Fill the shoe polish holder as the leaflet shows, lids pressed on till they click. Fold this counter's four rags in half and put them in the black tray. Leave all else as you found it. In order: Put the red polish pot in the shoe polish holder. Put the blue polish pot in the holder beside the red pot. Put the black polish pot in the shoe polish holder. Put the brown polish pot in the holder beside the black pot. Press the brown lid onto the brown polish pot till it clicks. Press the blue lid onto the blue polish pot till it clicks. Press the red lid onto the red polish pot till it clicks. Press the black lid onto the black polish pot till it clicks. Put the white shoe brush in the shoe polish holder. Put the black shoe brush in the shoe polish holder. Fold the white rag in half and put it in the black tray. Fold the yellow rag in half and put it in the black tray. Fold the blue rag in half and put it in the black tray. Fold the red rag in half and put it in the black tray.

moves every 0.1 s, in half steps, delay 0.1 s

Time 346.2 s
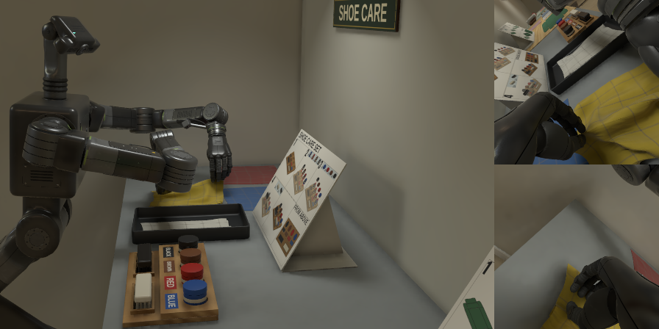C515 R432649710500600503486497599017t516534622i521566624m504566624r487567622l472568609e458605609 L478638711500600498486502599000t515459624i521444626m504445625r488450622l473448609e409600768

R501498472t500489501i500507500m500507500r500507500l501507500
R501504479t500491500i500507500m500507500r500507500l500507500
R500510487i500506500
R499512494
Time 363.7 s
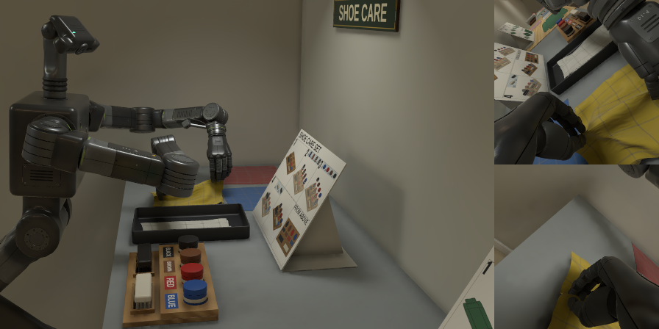C515 R434652700499600502486498599000t516543623i521556625m504556624r488553622l472555609e460605600 L478638710500600498486502599000t515459624i521444626m504445625r488450622l473448609e409600768

Rt501512496i499490497m501497500r500499500l500499500
Rt501509497i499492498m501498500
R499496498t501508497
R499494498t500507498i499493498r500498500l500499500
R496488497t500504499i500495498m500499500
R496482497t500503500i500496499
R495476498t500501500l500499500
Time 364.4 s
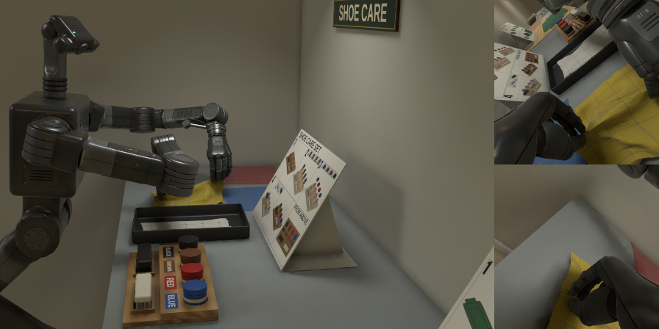C515 R434651700499600502486498599000t515542623i521556626m504557625r488551622l472553609e460605600 L478638710500600498486502599000t515459624i521444626m504445625r488450622l473448609e409600768

R495476498502500499500i500497499
R494474497r500499500l500499500
R494474497t500501500
R494474497
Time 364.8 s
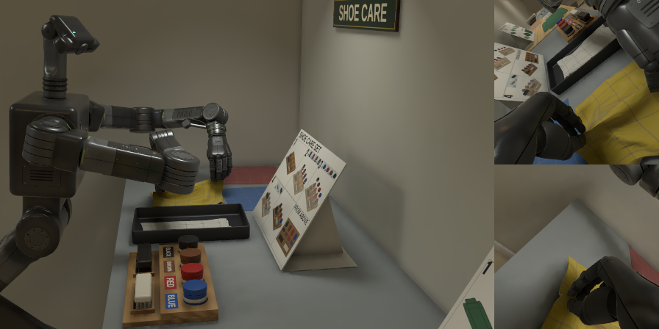C515 R433647700500600503486497599000t515541624i521556626m504556625r488550622l472552609e460603600 L478638710500600498486502599000t515459624i521444626m504445625r488450622l473448609e409600768

R494476497t500501500
R495480498t500500499
R495484498
R496488497
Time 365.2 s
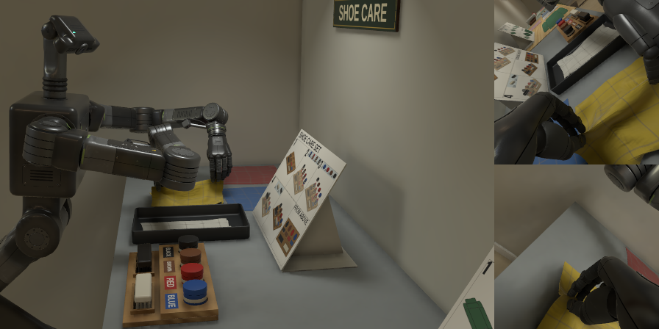C515 R432643700500600503486497599000t515540624i521555625m504556625r488550622l472552609e461601600 L478638710500600498486502599000t515459624i521444626m504445625r488450622l473448609e409600768

Rt500501500
hold
hold
hold
R497494499 L498494496
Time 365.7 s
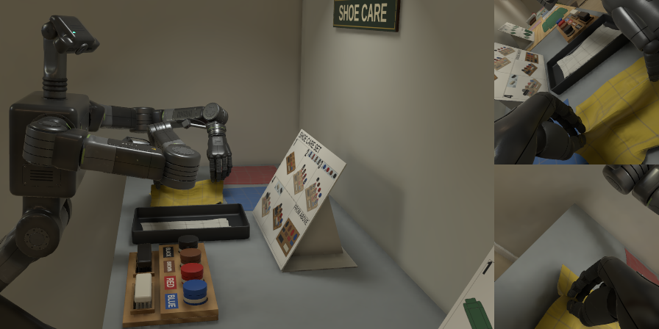C515 R432642700500600503486497599000t515540624i521554625m504556625r488550622l472552609e461600600 L478638710500600498486502599000t515459624i521444626m504445625r488450622l473448609e409600768

R496488497 L497488495
R497478495 L497478490
R495472491 L497472486
R495466491 L498466483500498500500
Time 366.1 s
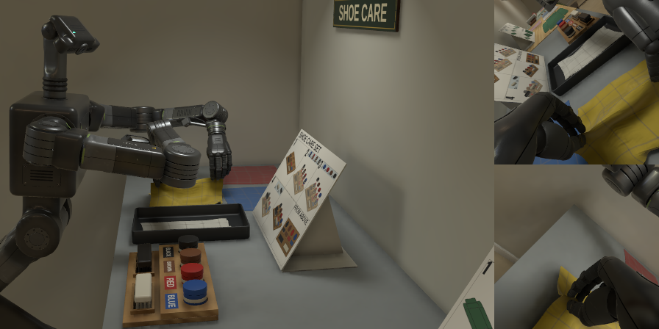C515 R432639699500600503486497599000t515540624i521554625m504556625r488550622l472552609e461599601 L477636710500600498486502599000t515459624i521444626m504445625r488450622l473448609e409600768

R495462491501498502500 L498464483
R495462491 L498464483
R495464487500498500500 L498466483
R494466485 L499468480
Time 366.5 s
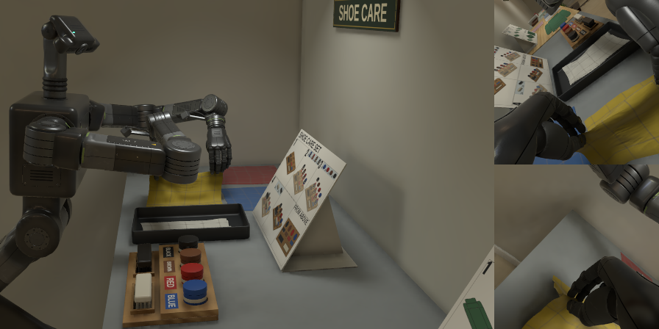C515 R431633698499600503485497599000t515540624i521554625m504556625r488550622l472552609e462596600 L477630707500600498485502599000t515459624i521444626m504445625r488450622l473448609e410598767

R498468483 L498468479
R497468481 L497468477
R499468480 L498466479
R497468481 L498468479
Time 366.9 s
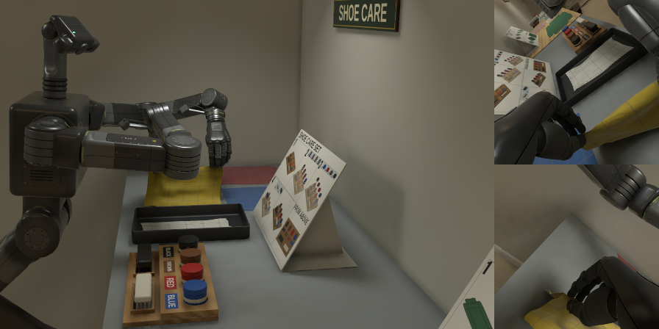C515 R431627695499600503485497599000t515540624i521554625m504556625r488550622l472552609e463593598 L477624703500600498485502599000t515459624i521444626m504445625r488450622l473448609e413596766

R497468481 L498468479502498499500
R497470481500498500500e504478487 L498468479
R498472483 L498470479
R497476486 L498478483
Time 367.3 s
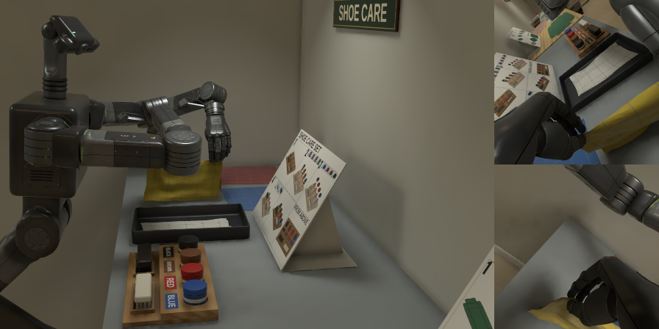C515 R431621692500600503484497599000t515540624i521554625m504556625r488550622l472552609e463589595 L477618699500600499484501599000t515459624i521444626m504445625r488450622l473448609e415594765

R497484490 L499484489
L497492495
R498496496 L498496496
hold
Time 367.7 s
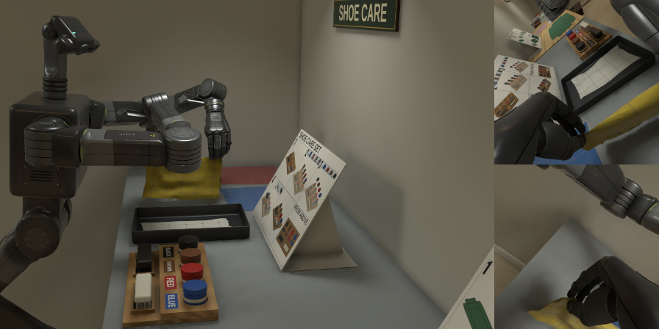C515 R430619690499600503484497599000t515540624i521554625m504556625r488550622l472552609e464587594 L477616698501600498484502599000t515459624i521444626m504445625r488450622l473448609e417593764

hold
hold
hold
hold
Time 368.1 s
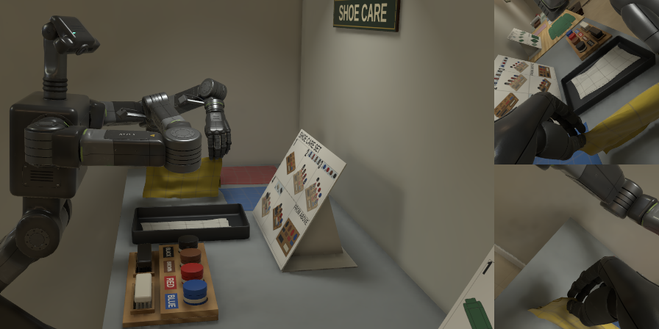C515 R430618690499600503484497599000t515540624i521554625m504556625r488550622l472552609e464587594 L477616698500600498484502599000t515459624i521444626m504445625r488450622l473448609e417593764

hold
hold
hold
hold
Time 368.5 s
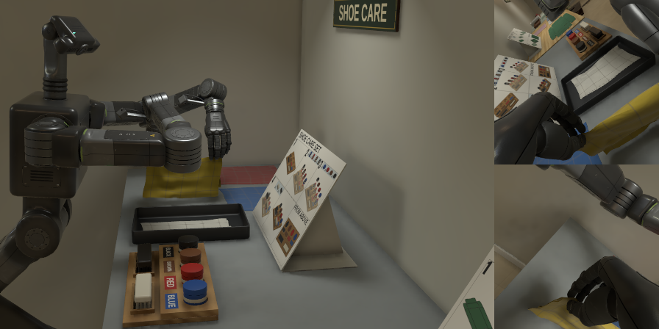C515 R430618690499600503484497599000t515540624i521554625m504556625r488550622l472552609e464587594 L477616698500600498484502599000t515459624i521444626m504445625r488450622l473448609e417593764

hold
hold
hold
hold
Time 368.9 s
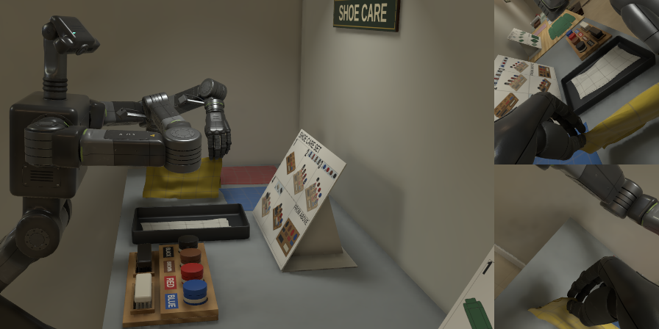C515 R430618690499600503484497599000t515540624i521554625m504556625r488550622l472552609e464587594 L477616698500600498484502599000t515459624i521444626m504445625r488450622l473448609e417593764

hold
hold
hold
hold
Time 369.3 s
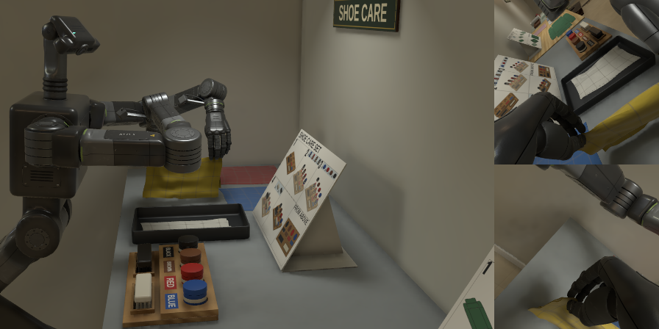C515 R430618690499600503484497599000t515540624i521554625m504556625r488550622l472552609e464587594 L477616698500600498484502599000t515459624i521444626m504445625r488450622l473448609e417593764

hold
R500498491 L500498491
R502500481 L502498481
R503500467 L502498465
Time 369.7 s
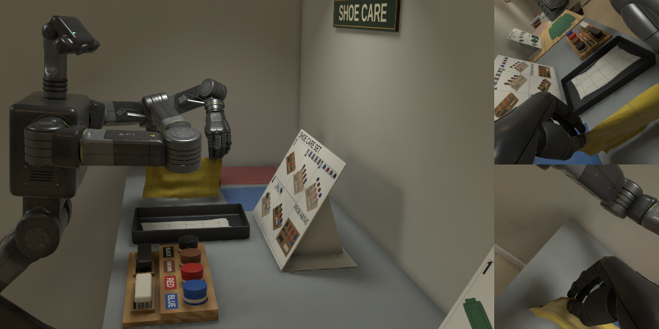C515 R430618690499600503484497599000t515540624i521554625m504556625r488550622l472552609e464587594 L477616697500600498484502599000t515459624i521444626m504445625r488450622l473448609e417593764

R506500454 L505500453e522496482
R507500444 L507500444e527496477
R508500442 L508500442e529496474
R506502443 L508500442
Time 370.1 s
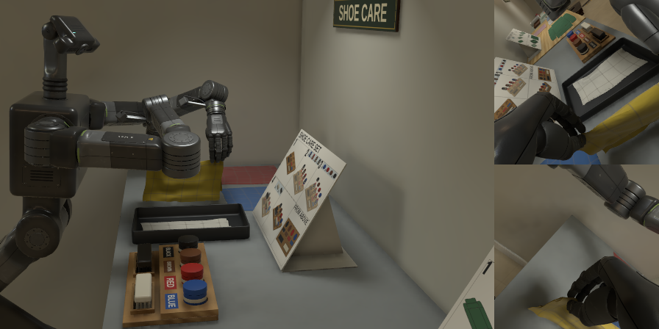C515 R432619681500600503484497599000t515540624i521554625m504556625r488550622l472552609e464588586 L479616688500600499484501599000t515459624i521444626m504445625r488450622l473448609e421592760

R506502443 L508500442
R508502442 L508502442
R508500442 L507502440
R508500442 L507502440
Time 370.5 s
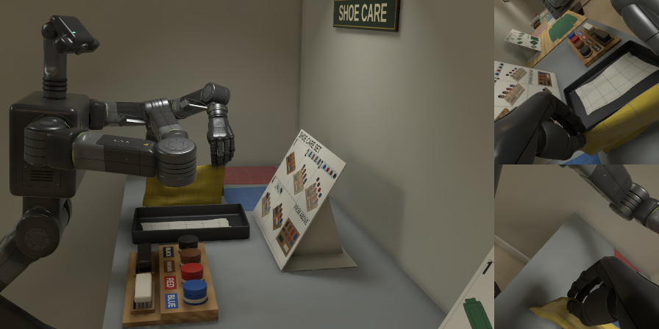C515 R434620670500600503484497599000t515540624i521554625m504556625r488550622l472552609e462590574 L480617677500600499485502599000t515459624i521444626m504445625r488450622l473448609e427592754

R508502442 L506502443
R506504443 L506504443
R506504443 L506504443
R507506444 L507508444e525498465
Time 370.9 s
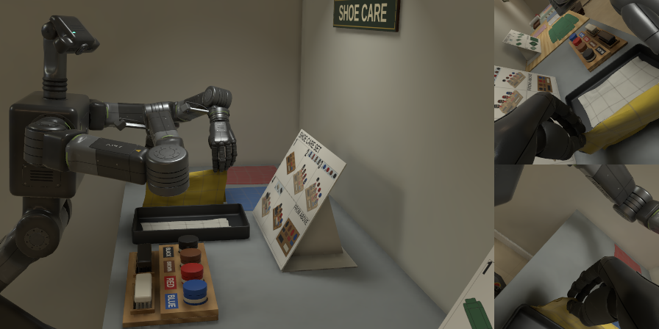C515 R435620659500600503484497599000t515540624i521554625m504556625r488550622l472552609e459591562 L482618666500600499484501599000t515459624i521444626m504445625r488450622l473448609e432593747

R508510446 L508512446e523498466
R506518450 L506520450
R505524453 L504526451
R505528453 L505532453
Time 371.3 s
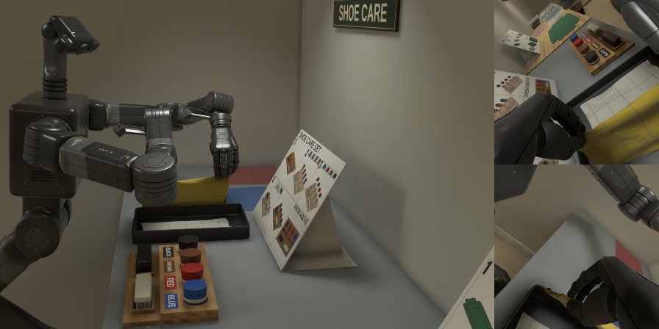C515 R437623648499600503484497599001t515540624i521554625m504556625r488550622l472552609e453593550 L484621655500600499484501599000t515459624i521444626m504445625r488450622l473448609e437593740

R506530454 L506532454
R505534457 L504536460
R504538460 L503538462
R502542465 L501544468
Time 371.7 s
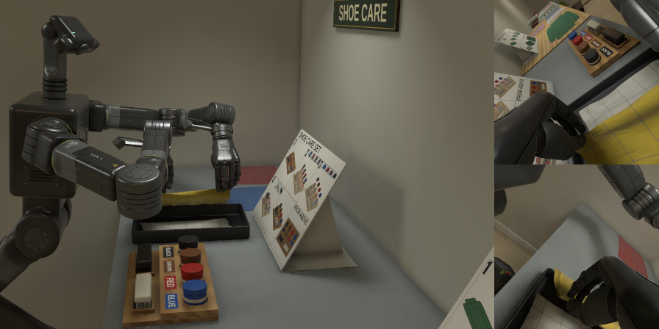C515 R438630639499600503484497599001t515540624i521554625m504556625r488550622l472552609e446596540 L485628647500600499484501599000t515459624i521444626m504445625r488450622l473448609e440596734

R504544469e466510464 L502546470
R502544470 L503546471
R502544470 L502544470
R502544465 L503544467
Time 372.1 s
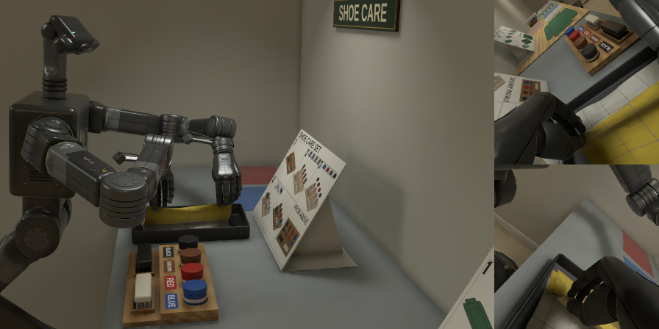C515 R439638633499600503484497599001t515540624i521554625m504556625r488550622l472552609e439599533 L486637640500600499484501599000t515459624i521444626m504445625r488450622l473448609e441600729

R504538464 L501540463
R506528459 L504530460
R506520459 L504522460e510504463
R504512464 L505512466
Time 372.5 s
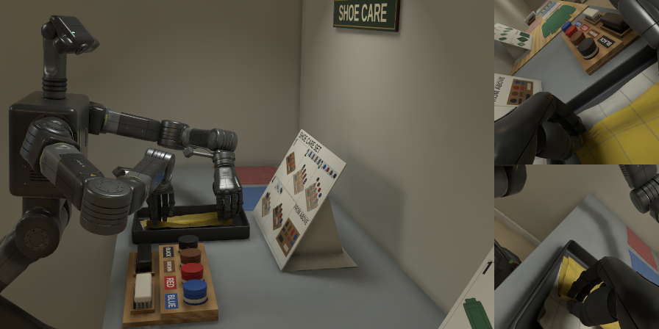C515 R440646625499600503484497599001t515539624i521554625m504556625r488550622l472552609e431600526 L487645633500600499485501599000t515459624i521444626m504445625r488450622l473448609e442605722

R501506477 L501506477
R499502489 L499502489
hold
hold
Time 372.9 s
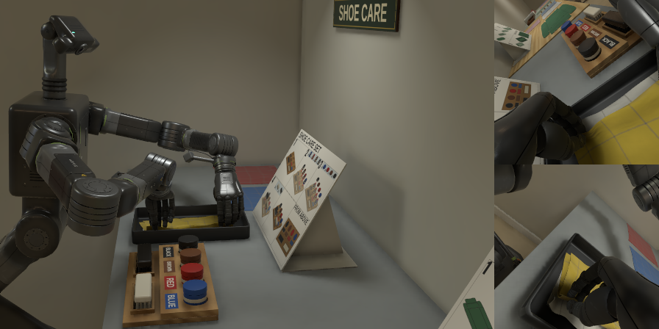C515 R441647621499600503484497599001t515539624i521554625m504556625r488550622l472552609e426599522 L487647628500600499484501599000t515459624i521444626m504445625r488450622l473448609e443605718

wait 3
R498498505 L497498504
L498498505
hold
hold
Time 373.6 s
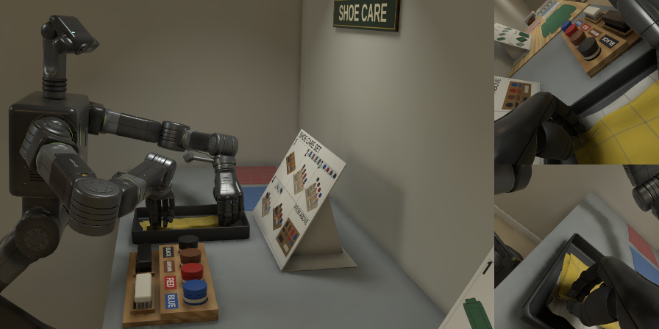C515 R441647621499600503484497599001t515539624i521554625m504556625r488550622l472552609e427599522 L487647629501600499484502599000t515459624i521444626m504445625r488450622l473448609e443605718

hold
Rt500501500i500499500 L498496501
Rt500498500i500502500m500503500r500504500l500503500 Lt500504501i500498500m500498501r500496500l499496501
Rt500492500i500508500m500507500r500507500l500507500 L498494501t500510501i500493500m500493501r500492500l498490501
Rt500489500i500511500m500510500r500512500l500512500 Lt500513500i500490500m500490500r500488500l500487500
Rt500490500i500510500r500514500l500513500 Lm500491500r500492499l500492499
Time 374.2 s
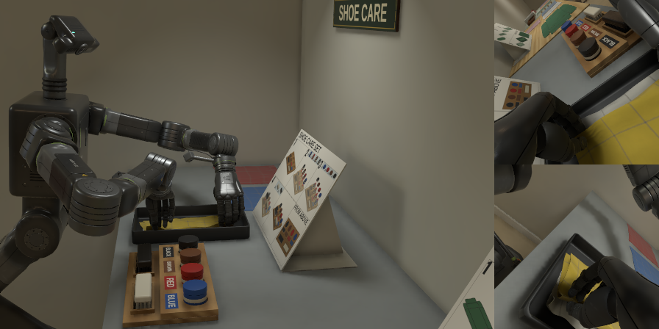C515 R441647621499600503484497599009t515535624i521559625m504560625r488555622l472557609e427599522 L487646629500600499484501599010t515465625i521440626m504440626r488445621l471441610e443605718

Rr500509500 Lr500491500l501493499
Rr500505500l501505500 Lm500498500l501495500
R496496502 Lt500501500
R496490502r500501500 L496492502r500498500
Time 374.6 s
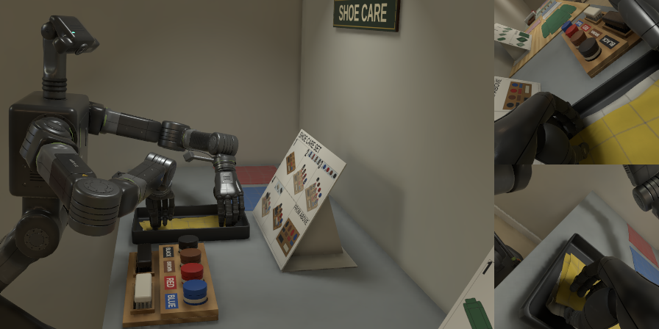C515 R441647621499600503484497599024t515528624i521567625m504566625r488566622l472568609e427599522 L487646629500600499484502599023t515472624i521434626m504434626r488434621l473432609e443605718

R498480501 L496482502
R498464501 L498464501
R499450503t500497500i500503500m500503500r500503500l500504500 L499450503t500503500i500498500m500498500r500498500l500498500
R501444511t500491500i500508500m500509500r500509500l500509500 L500442509t500508500i500492500m500492500r500492500l500492500
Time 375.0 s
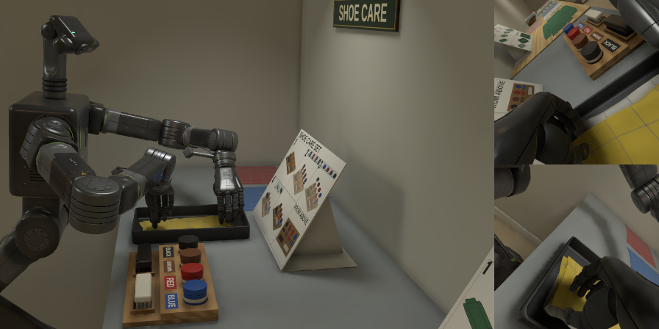C515 R441643621499600503484497599024t515527624i521567625m504566625r488567622l473569609e427598522 L487642629501600499484502599024t515472624i521434626m504434625r487433621l473431609e444603718

R504444521t500491500i500509500m500510500r500510500l500510500 L502444521t500510500i500490500m500490500r500490500l500491500
R505450536t500493500r500507500 L505450536r500493500
R508456546 L508456546m500497500
R510462549e551488541 L510460549l500499500
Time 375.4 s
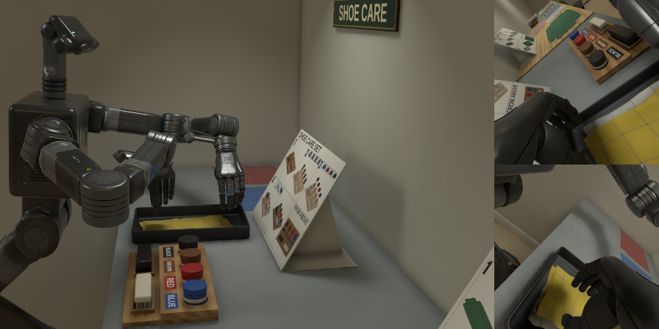C515 R442633626499600503484497599043t515518624i521576625m504576625r487577622l473579610e432596525 L488632633501600499484502599043t515482624i521424626m504424625r487424621l473422609e444598720

R510464545 L510464546e496478527
R505472536 L507470535
R502480526 L503480523
R500490513 L499490512
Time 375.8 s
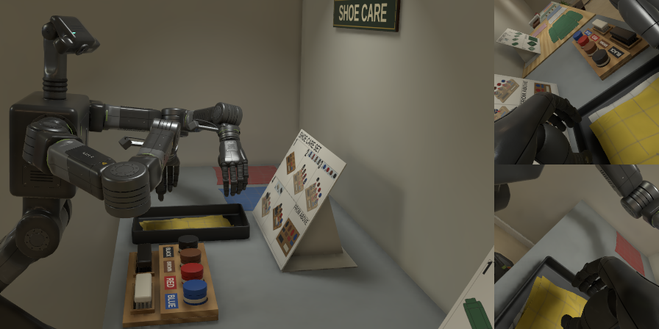C515 R444627634499600503484497599044t515517624i521576625m504577625r487577622l473579610e441593533 L490626641501600498484502599044t515483624i521424626m504424625r487424621l473421609e443595726

R500494504
hold
hold
B502503495
B508510481
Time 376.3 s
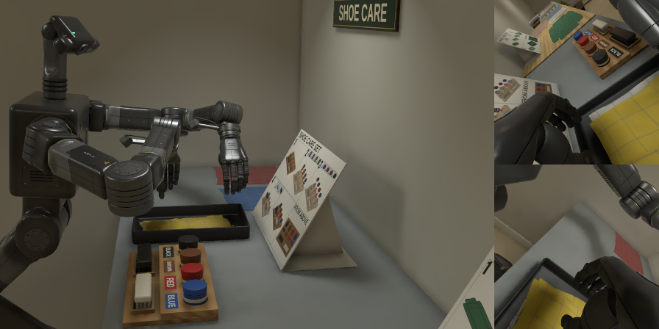C515 R444626634499600503484497599044t515517624i521576625m504577625r487577622l473579610e442593534 L491625642500600499484502599044t515483624i521424626m504424625r487424621l473421609e443594726

B516519462
B522527448
B525531442
B524528446
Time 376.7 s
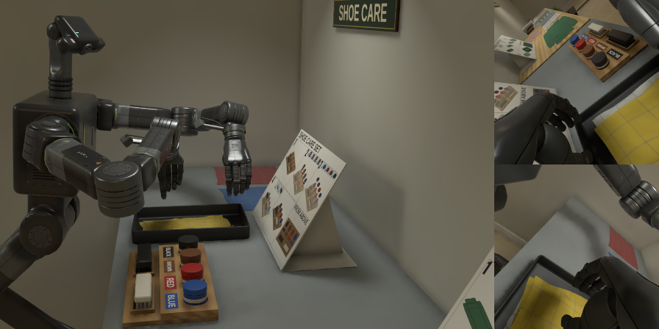C515 R447626634500600503494497600044t515517624i521576625m504577625r487577622l473579610e437593536 L494625637501600499494501600044t515483624i521424626m504424625r487424621l473421609e455594726

B519522457
B510512476
hold
hold
